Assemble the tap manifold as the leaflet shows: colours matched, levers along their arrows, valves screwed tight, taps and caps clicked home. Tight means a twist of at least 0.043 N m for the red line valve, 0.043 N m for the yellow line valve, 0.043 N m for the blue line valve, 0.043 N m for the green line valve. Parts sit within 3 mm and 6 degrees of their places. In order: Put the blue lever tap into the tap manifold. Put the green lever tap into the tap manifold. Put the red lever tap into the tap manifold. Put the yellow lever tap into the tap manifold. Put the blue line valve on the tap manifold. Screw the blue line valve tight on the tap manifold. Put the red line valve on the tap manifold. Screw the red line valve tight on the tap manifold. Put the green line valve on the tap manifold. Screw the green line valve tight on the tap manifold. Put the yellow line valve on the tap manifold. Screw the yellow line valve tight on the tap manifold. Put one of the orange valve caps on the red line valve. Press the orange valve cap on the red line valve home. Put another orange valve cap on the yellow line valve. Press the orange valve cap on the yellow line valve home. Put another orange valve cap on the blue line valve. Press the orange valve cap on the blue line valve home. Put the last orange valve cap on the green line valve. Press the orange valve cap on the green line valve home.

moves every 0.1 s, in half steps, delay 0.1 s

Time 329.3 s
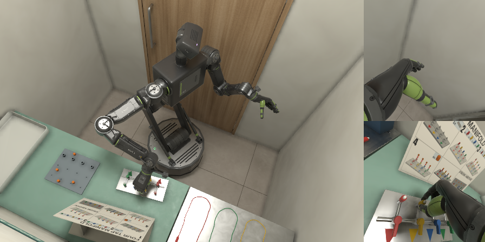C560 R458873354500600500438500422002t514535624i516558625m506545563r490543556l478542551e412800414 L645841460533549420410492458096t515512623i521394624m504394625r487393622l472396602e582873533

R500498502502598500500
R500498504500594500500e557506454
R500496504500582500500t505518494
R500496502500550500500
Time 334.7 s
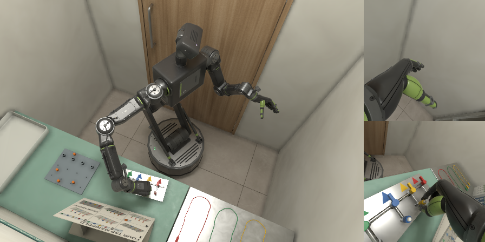C560 R458873354500600500599500512002t515534625i516559626m507544574r490540566l479539559e412801414 L645841460533549420410491458096t515512623i521394624m504394625r487393622l472396602e582874533

Rm500500497r500500497
R500496502500514500500m500500497r500500497l501501498
R500496502500552502500t501514496i501487496m500500497l500500498
R500496502498580502500t501508498i500492498m500500497r500500497l500500498
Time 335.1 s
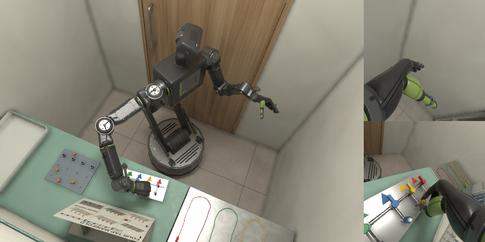C560 R457873354500600500600500503001t515535624i517558625m507544570r490540562l479540556e411800415 L645841460533549420410492458096t515512623i521394624m504394625r487393622l472396602e582874533

R500496502498586500500m500500497r500500497l500500498
R498498502498582500500t502510497i501491497m500500497l500501498e473484541
R500498502498570500500t502512496i502489496m500500497r500501498l500501498
R500498500498556498500t502513495i502487495m500500497r500501498l500501498
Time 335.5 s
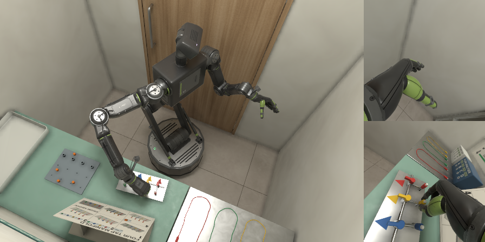C560 R457873354499600500583501445002t515535625i516559626m507544566r490540559l479540553e404796425 L645841460533549420410492458096t515512623i521394624m504394625r487393622l472396602e582873533

R500498500500548498500t502515495i502486495e502462504
R500498502500546500500m500501498r499501499l500501499
R500498502500546500500t502517495r499501499l500501499
R500498502500548500500i503485495
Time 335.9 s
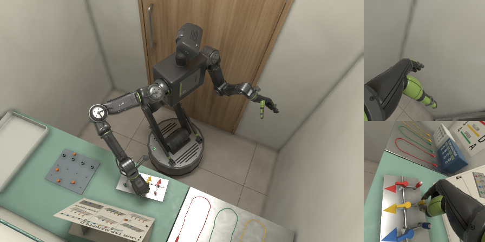C560 R457873354499600500559500419002t515535624i516558625m507545563r490541557l478541551e403790427 L645841460533549420410491458096t515512623i521394624m504394625r487393622l472396602e582874533

R500498502500548500500t502517494r500501499
R500498500500548500500i503484494
R500498500500560500500t503518493i502483493
R500498500498576500500r500501500
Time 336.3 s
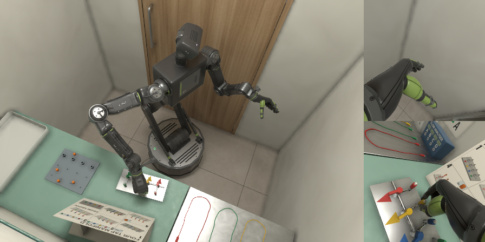C560 R457873354499600501527501404002t515535624i517558626m507545563r490542556l478542551e403789427 L645841460533549420410492458096t515512623i521394624m504394625r487393622l472396602e582874533

R500498500498588502500
R498496500498594500500
R498496500498596500500
R498496502500596500500
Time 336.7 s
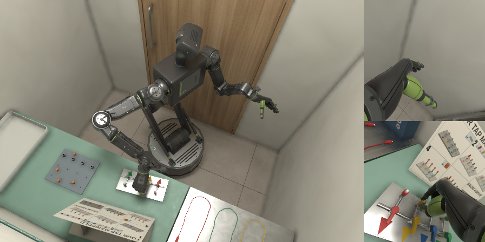C560 R457873354499600500463500407002t515534625i517557625m507545563r490543556l478542551e407795420 L645841460533549420410492458096t515512623i521394624m504394625r487393622l472396602e582874533

R498496502500596502500
R500496502500590502500
R500496502500570500500t506519494i502486495
R498496504502538500500
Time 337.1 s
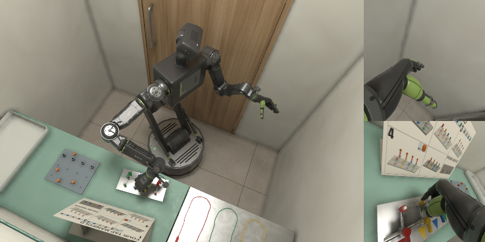C560 R458873354499600500413499450002t511534624i517557625m507545563r490543556l478542551e418804408 L645841460533549420410492458096t515512623i521394624m504394625r487393622l472396602e582874533

R498496504502516500500t510519494
R498496504500506500500
hold
hold
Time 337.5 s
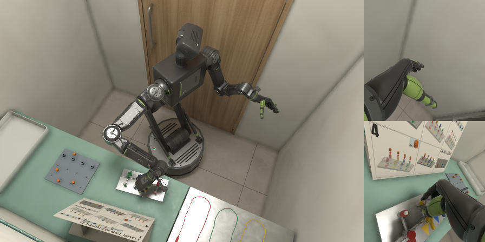C560 R457873354499600500408499461002t512534624i517557625m507545563r490543556l478542551e421805406 L645841460533549420410492458096t515512623i521394624m504394625r487393622l472396602e582874533

R498496502502522500500e516498485
R498496502500540500500
R500496502500534500500t510520493
R500498502500518500500
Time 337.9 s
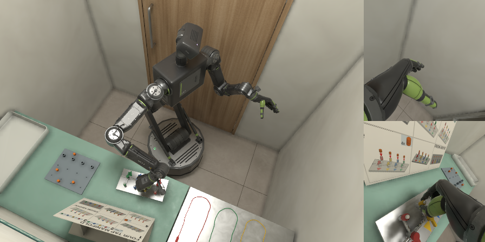C560 R457873354498600500403499478002t512534625i517556625m507545563r490543556l478542551e423805404 L645841460533549420410492458096t515512623i521394624m504394625r487393622l472396602e582873533

hold
R498498502500502500500
hold
Rt512520493i501487495
hold
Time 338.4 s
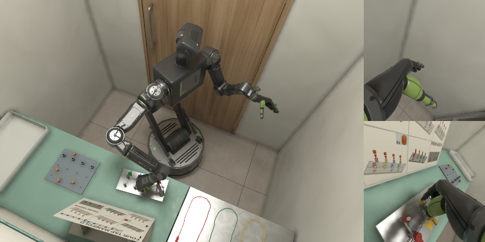C560 R457873354498600500402498482002t512534624i517556625m507545563r490543556l478542551e425806403 L645841460533549420410491458096t515512623i521394624m504394625r487393622l472396602e582873533

hold
R500496502t506511497i501493498
Rt499500500i501500500
R500494500t499498500i500502500
R500490500t500496500i500504500
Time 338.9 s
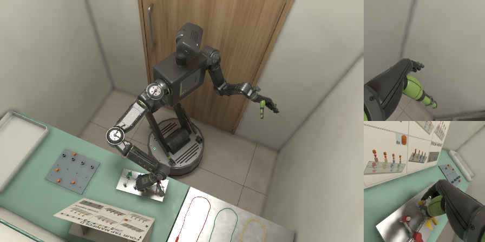C560 R457873354498600501402498483003t512533625i516557625m507545563r490543556l478542551e425806403 L645841460533549420410492458096t515512623i521394624m504394625r487393622l472396602e582873533

R500474502t502491500i499511500m500500502r500499502l500499501
R500458504t503490499i499511500m500497504r500500504l501497503
R500442504t502494499m500500505r500499504l500499504
R502434504t501499500m499500506r500497504l500499503
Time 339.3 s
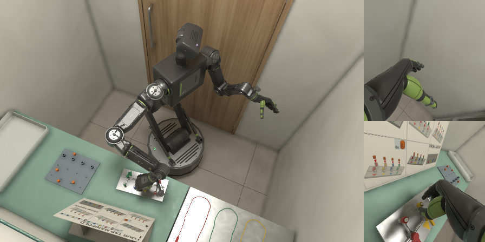C560 R457868354498600501402498483016t513524625i516567625m507544565r490542558l478541552e424805403 L645841460533549420410492458096t515512623i521394624m504394625r487393622l472396602e582873533

R502442504t501501500m499500506r500498504l500501504
R500456502m500500502r500499505l501499504
R500474502m500500502l501499504
R502486502m500500502
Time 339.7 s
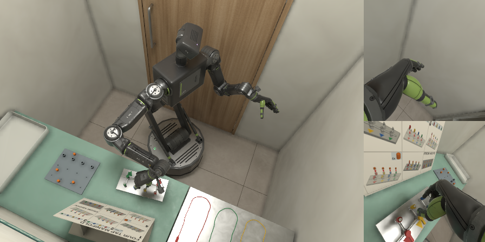C560 R457856354498600501402499482019t515523624i516570625m506543571r490540564l478540557e423803404 L645841460533549420410492458096t515512623i521394624m504394625r487393622l472396602e582873533

Rm500500502r500500501
Rm500500502
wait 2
Rm500500501
R502498502
R506498500498498498500
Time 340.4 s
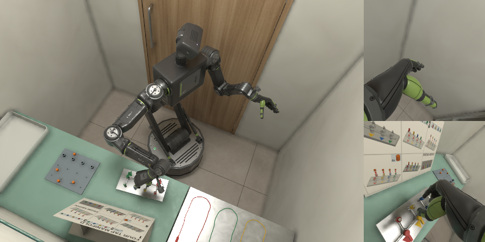C560 R458855354498600501402499483018t515523624i516570625m506543574r490540566l479539559e423803404 L645841460533549420410492458096t515512623i521394624m504394625r487393622l472396602e582873533

R512496498
R518496497496496498500
R524496493494494496500
R528496493494492494500
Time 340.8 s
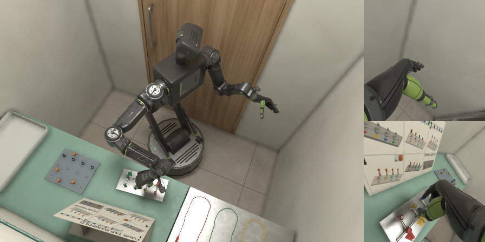C560 R460855353500600499402500481018t515523624i516570625m506543574r490540566l479539559e424803403 L645841460533549420410492458096t515512623i521394624m504394625r487393622l472396602e582873533

R532496493492492494500
R536496491492492494500e516512491
R542498491492492492500e516518491
R546500491490490490500e518524491
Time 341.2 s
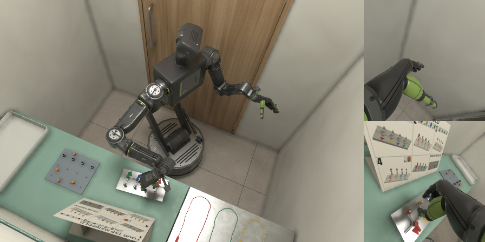C560 R466855351504600495403502476018t515523624i516570625m506543574r490540566l479539559e426805402 L645841460533549420410492458096t515512623i521394624m504394625r487393622l472396602e582873533

R548500492490490488500e516526493
R548502494490490488500e518528493
R550502494490490486500e516528495
R550504496491492484500e516534497
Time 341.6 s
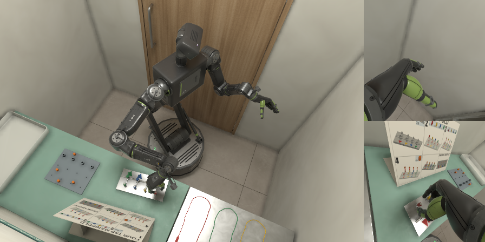C560 R478856348513599489406509468018t515523624i516570625m506543574r490540566l479539559e430810400 L645841460533549420410492458096t515512623i521394624m504394625r487393622l472396602e582873533

R548506498491494482500e514540500
R542508497491496480500e512544504
R538508497491496480500e512546506
R530510497493500480500e508548510
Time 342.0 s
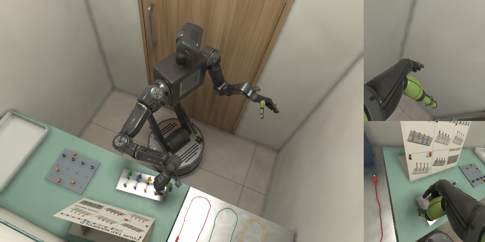C560 R489857346527595484409519462018t515523624i516570625m506543574r490540566l479539559e433818400 L645841460533549420410492458096t515512623i521394624m504394625r487393622l472396602e582873533

R522510497493502478500e505552516
R510510496493506478500e501554522
R498514496491510480500e497556528
R484516495491514480500e495556532
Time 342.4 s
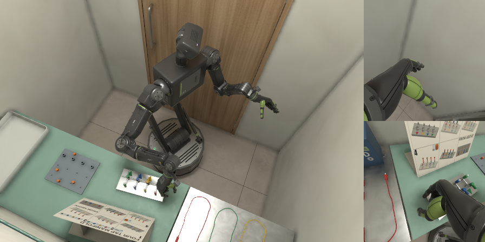C560 R494860345541588478413532462018t515523624i516570625m506543574r490540566l479539559e434829403 L645841460533549420410492458096t515512623i521394624m504394625r487393622l472396602e582873533

R470516495493516482500e491554538
R454518493493520484500e487552544
R438520494493524484500e482548549
R420520497492528488500e478546555
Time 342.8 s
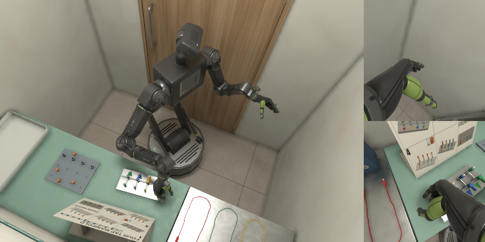C560 R488864343550581468414542470018t515523624i516570625m506543574r490540566l479539559e432841411 L645841460533549419410491458096t515512623i521394624m504394625r487393622l472396602e582873533

R404520501490530492500e476540559
R390520505490532494500e474536563
R376516510490534498500e470530567
R363512518490536502500
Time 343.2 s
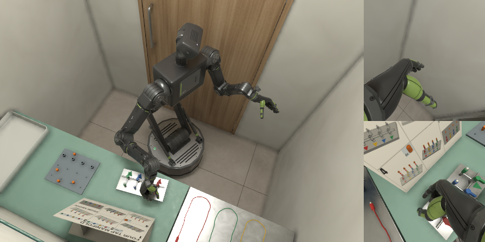C560 R468869341548574453413547486018t515523624i516570625m506543574r490540566l479539559e426850425 L645841460533549419410491458096t515512623i521394624m504394625r487393622l472396602e582873533

R353508525490536506500
R347502535492536510500e466508573
R318508552495538516500e459500583
R322506562494534514500e461498589
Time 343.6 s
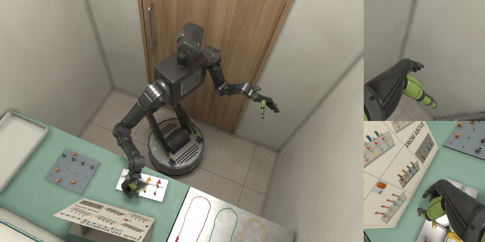C560 R439870346529572437410543508018t515523624i516570625m506543574r490540566l479538558e420853439 L646841461533549420410491458096t515512623i521394624m504394625r487393622l472396602e582873533

R318502574497536520500l500501503e465492585
R341490581499530520500l501501501e467486581
R355474587499532522500e470478577
R369460592499532524500e474474571
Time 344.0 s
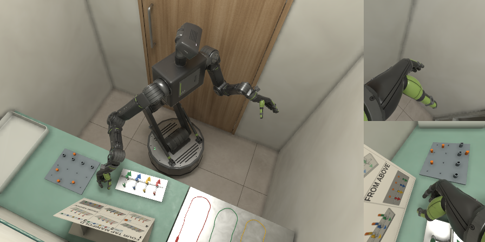C560 R399870361504573431411533531018t515523624i516570625m506543574r490540566l478538559e411852457 L644840460533549419410492458096t515512623i521394624m504394625r487393622l472396602e582873533

R381456590499528522500e478472565
R393464591503526520500e480472561
R407476591509526516500e484472556
R423488592514524512500e488472552
